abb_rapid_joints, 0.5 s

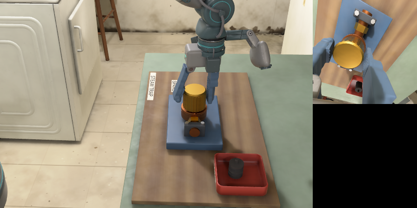R joints -22 55 70 0 55 101, 666 261 97, -1 0 -100, 98 20 -1, 69. Torso joints 302. Base. Camera 643 -634 691, -10 82 -57, 99 11 -2
MoveAbsJ [-22.3,54.7,70.2,0.0,55.2,101.0], vmax, fine, tool0;
g_MoveTo 69.3;
Set_torso [301.8];
Set_base [0.0,0.0,0.0];

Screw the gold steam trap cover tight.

MoveAbsJ [-25.0,52.7,74.6,0.4,52.7,34.4], vmax, fine, tool0;
g_MoveTo 68.7;
Set_base [0.2,0.2,0.0];
